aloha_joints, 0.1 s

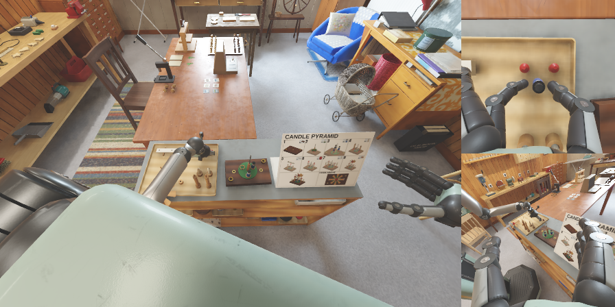R joints -29 68 32 116 -55 45 144, 426 -283 445, 25 93 -27, 94 -30 -14, 126, tips 0 -75 145, 23 74 147, 0 74 147, -23 74 147. L joints 2 16 2 84 -18 -61 126, 564 364 34, 40 12 -91, 30 -95 1, 32, tips 0 25 145, 23 -102 129, 0 -24 147, -23 -102 129. Torso joints 871. Base. Head 22 56. Camera 119 25 835, 52 21 -83, 38 -93 0
[0.041, 0.276, 0.028, 1.459, -0.307, -1.061, 2.197, 0.25, 0.000, 0.025, 0.145, 0.023, -0.102, 0.129, 0.000, -0.024, 0.147, -0.023, -0.102, 0.129, -0.500, 1.189, 0.562, 2.025, -0.953, 0.793, 2.509, 1.00, 0.000, -0.075, 0.145, 0.023, 0.074, 0.147, 0.000, 0.074, 0.147, -0.023, 0.074, 0.147, 0.871, 0.000, 0.000, 0.000, 0.384, 0.975]

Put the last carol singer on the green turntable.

[0.043, 0.276, 0.028, 1.454, -0.307, -1.059, 2.196, 0.18, 0.000, 0.019, 0.145, 0.023, -0.102, 0.129, 0.000, -0.018, 0.147, -0.023, -0.102, 0.129, -0.499, 1.189, 0.561, 2.025, -0.952, 0.793, 2.509, 1.00, 0.000, -0.075, 0.145, 0.023, 0.074, 0.147, 0.000, 0.074, 0.147, -0.023, 0.074, 0.147, 0.871, 0.000, 0.000, 0.000, 0.383, 0.972]
